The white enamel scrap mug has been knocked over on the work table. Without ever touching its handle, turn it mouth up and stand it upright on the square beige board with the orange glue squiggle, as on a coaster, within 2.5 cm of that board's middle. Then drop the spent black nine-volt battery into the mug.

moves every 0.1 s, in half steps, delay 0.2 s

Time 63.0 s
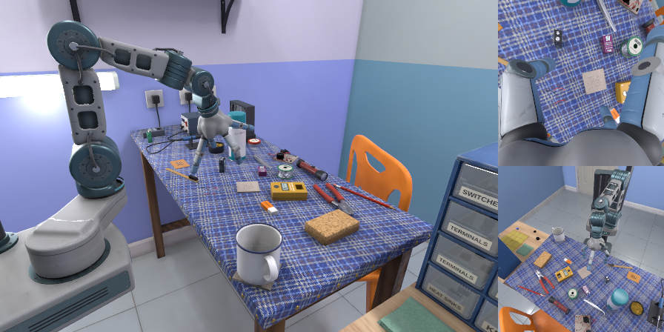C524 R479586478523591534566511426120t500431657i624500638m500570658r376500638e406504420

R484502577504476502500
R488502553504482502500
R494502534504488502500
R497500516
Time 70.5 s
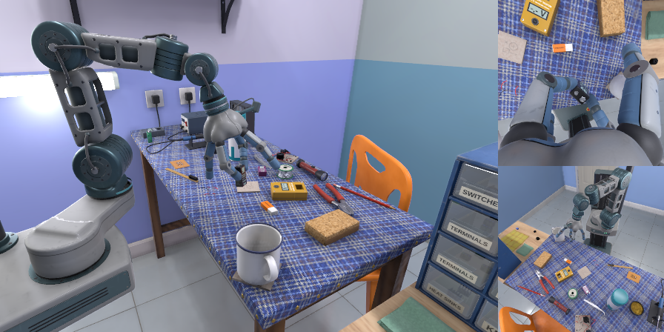C524 R494577417533594496465508407027t500478657i597500656m500524657r402500656e402504417

R523500395492508496500
R521502399492506496500
R520502407492506496500
R518502419494506496500
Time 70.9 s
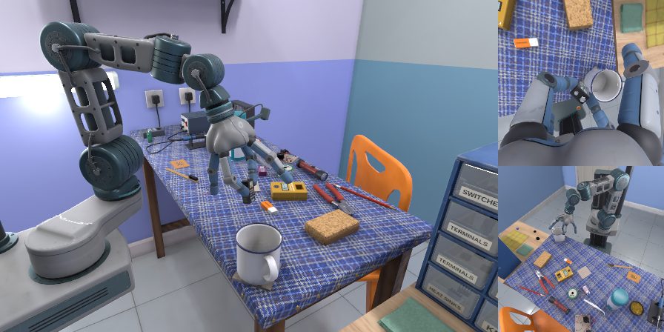C524 R499576395535593489461504408027t500478657i597500656m500524657r402500656e407505418

R515502437494506496500
R510502455
R505500476
hold
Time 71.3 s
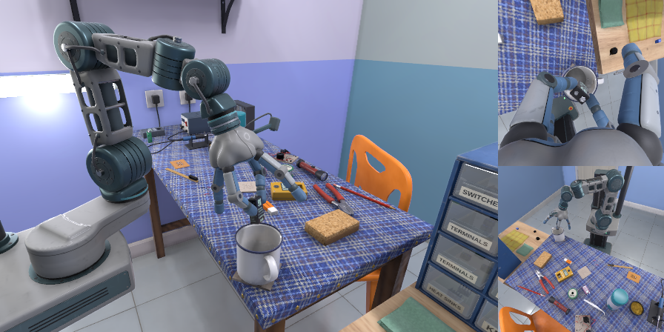C524 R503577377536592483457500410027t500478657i597500656m500524657r402500656e414504416

hold
hold
R500514500
R500526498
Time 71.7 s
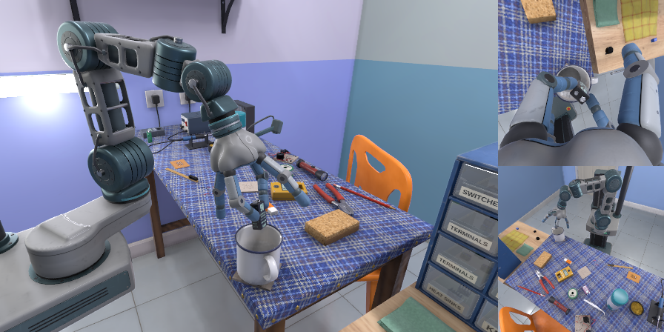C524 R503577374537591482457500410027t500478657i597500656m500524657r402500656e415504416

R502536498
R500542498
R500544498
R500542498
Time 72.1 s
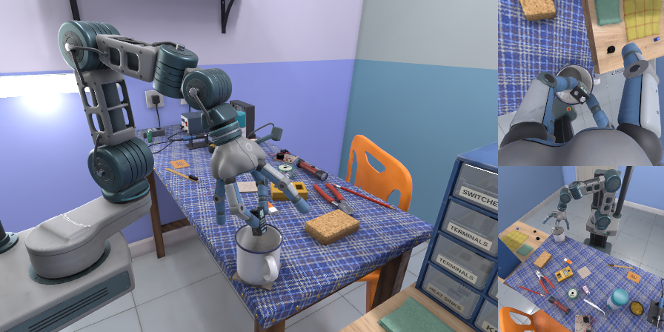C524 R504582374536591482457500410027t500478657i597500656m500524657r402500656e417504415

R500532498
R500522500
R500512500
hold
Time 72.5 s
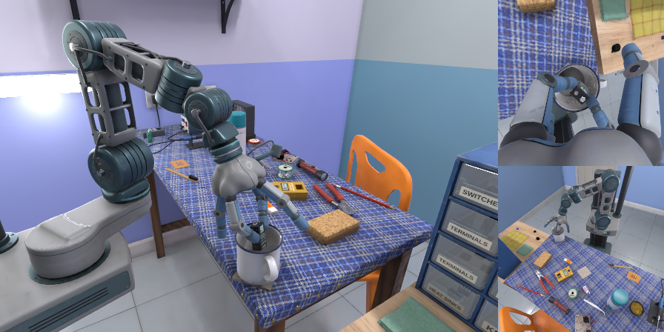C524 R504590374536591482457500410027t500478657i597500656m500524657r402500656e419504414

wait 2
Rt500503499m500494497
Rt500499500m500499500
Rt500498500m500502500
Rt500496500m500504500
hold
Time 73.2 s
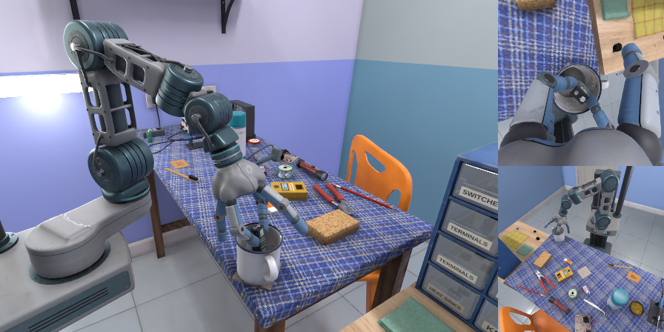C524 R504592374536591482457500410028t500477657i597500656m500524657r402500656e420504414

Rt500497500i508500496m500502500r492500496
Rt500498500i517500490m500501500r485500491
Ri518500489m500501500r485500491
R500492500i516500489r486500490
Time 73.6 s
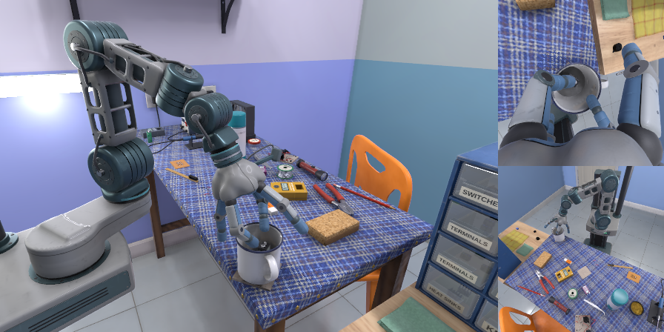C524 R504592374536591482457500410036t500473657i599500655m500528657r401500655e420504414

R500476500t500499500i511500491r488500491
R498458504i508500493r490500492
R493444512
R481442529i503500498r496500497
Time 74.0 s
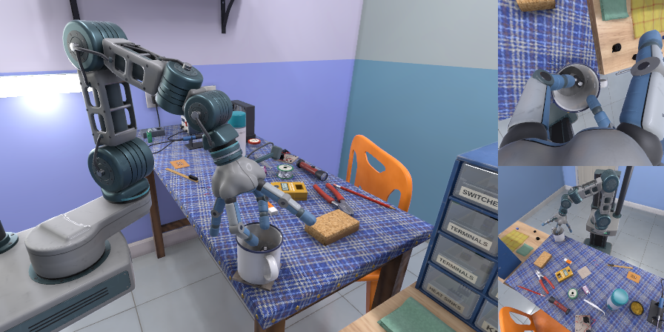C524 R504589374537591482457500410038t500472657i619500643m500529657r383500644e419504414

R466452548
R461466556
R464476552500500500500
R474484541
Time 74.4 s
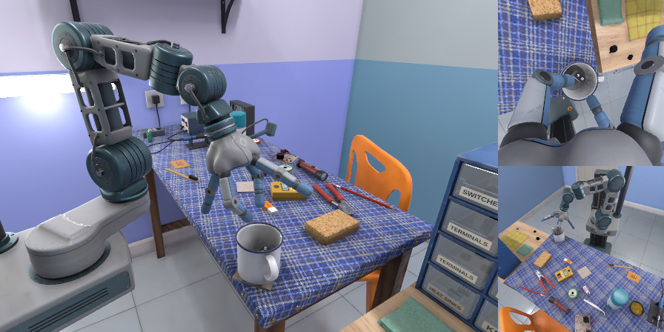C524 R500578379537591482457500410039t500471657i624500638m500529657r376500638e410505418

R481490529
R489494517
R494498506
hold
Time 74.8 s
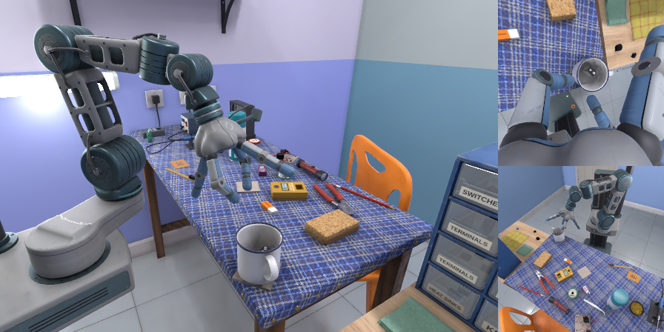C524 R494574388537591482457500410039t500471657i624500638m500529657r376500638e401506419

hold
hold
hold
hold
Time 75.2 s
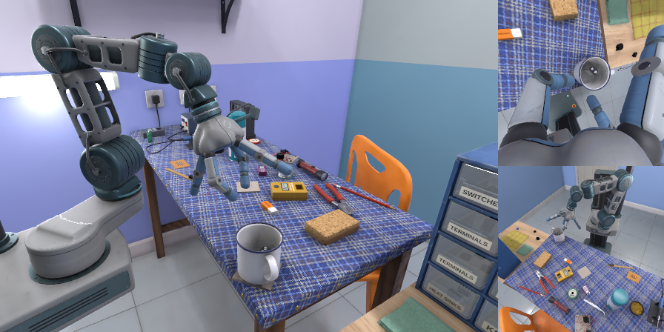C524 R493574389537591482457500410039t500471657i624500638m500529657r376500638e400506419

hold
hold
hold
hold
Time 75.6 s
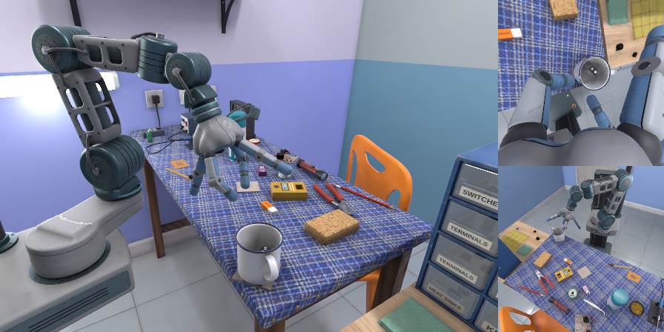C524 R493574389537591482457500410039t500471657i624500638m500529657r376500638e400506419

hold
hold
hold
hold
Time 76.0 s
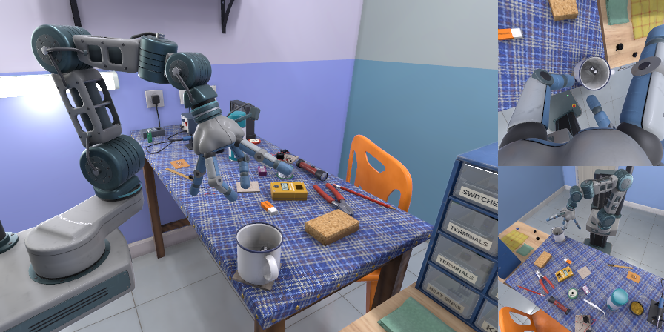C524 R493574389537591482457500410039t500471657i624500638m500529657r376500638e400506419

done
